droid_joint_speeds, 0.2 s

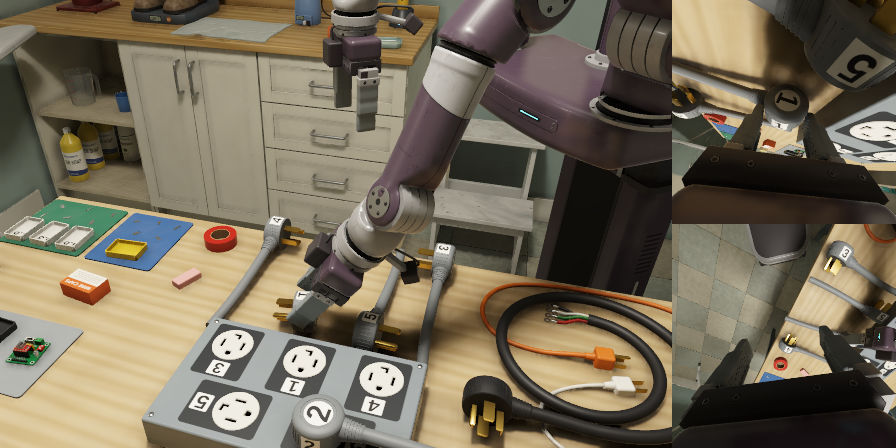R joints -25 12 32 90 0 46 25, 413 -25 242, 0 0 -100, 0 100 0, 94. L joints 9 40 50 66 92 25 -123, 560 176 53, 45 -36 -82, 48 87 -12, 55. Torso joints 779. Camera 716 772 578, -27 -80 -54, -95 32 0

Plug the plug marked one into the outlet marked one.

[0.00, 0.01, 0.00, -0.01, 0.00, 0.00, 0.00, 0.00, 0.00, 0.02, 0.00, -0.01, -0.01, 0.00, 0.00, 0.52, 0.000]
